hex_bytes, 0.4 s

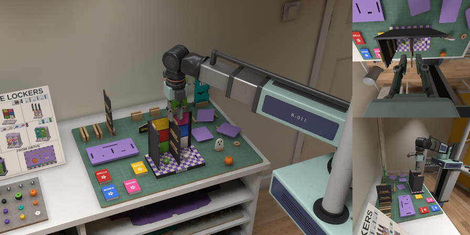R 9 875 1283, 0 100 2, 92 0 39, 22. Base. Camera 1095, 1 57 82, 100 -1 0

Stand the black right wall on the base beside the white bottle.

98A7056C6800800800C55800800800
